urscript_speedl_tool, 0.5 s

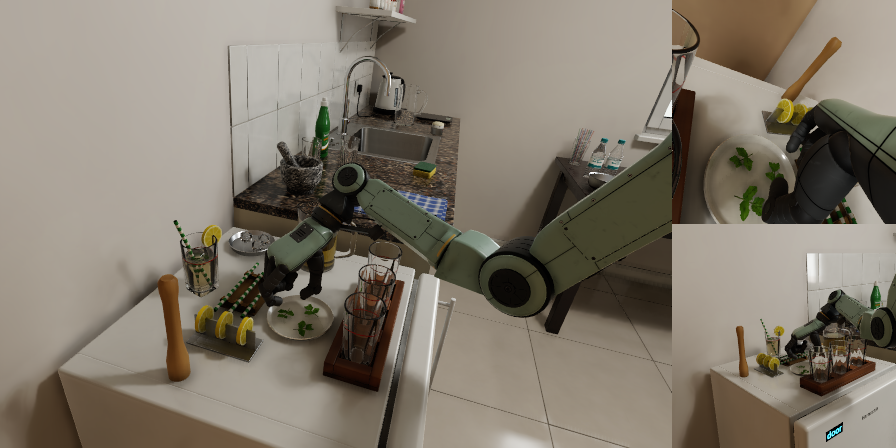R -47 489 615, -9 99 -7, -79 -11 -60, 24, tips 23 26 128, 22 87 130, 8 52 89, -13 48 79. Camera 527, 4 45 89, 100 -9 0

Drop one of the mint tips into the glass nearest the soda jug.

speedl(in_tool([0.080, -0.013, 0.024, 0.18, -0.05, 0.58]), a=5)
rq_move(203)
set_thumb([0.000, 0.000, 0.000])
set_index([0.000, -0.002, 0.000])
set_middle([0.000, 0.000, 0.000])
set_ring([0.000, 0.000, 0.000])
